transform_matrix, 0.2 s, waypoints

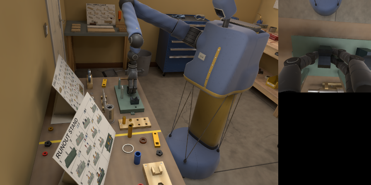R 630 -242 61, -1 1 -100, 39 92 0, 31, tips 0 -27 176, 15 27 177, -15 26 178. Base. Camera 1386 780 845, -53 -65 -53, -80 59 8
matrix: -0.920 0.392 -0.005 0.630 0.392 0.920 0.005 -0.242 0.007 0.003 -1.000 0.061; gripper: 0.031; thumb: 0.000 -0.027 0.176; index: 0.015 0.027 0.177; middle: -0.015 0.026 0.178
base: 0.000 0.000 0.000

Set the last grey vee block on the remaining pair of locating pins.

matrix: -0.920 0.392 -0.005 0.629 0.392 0.920 0.006 -0.242 0.006 0.003 -1.000 0.061; gripper: 0.016; thumb: 0.000 -0.015 0.172; index: 0.015 0.017 0.174; middle: -0.015 0.016 0.175
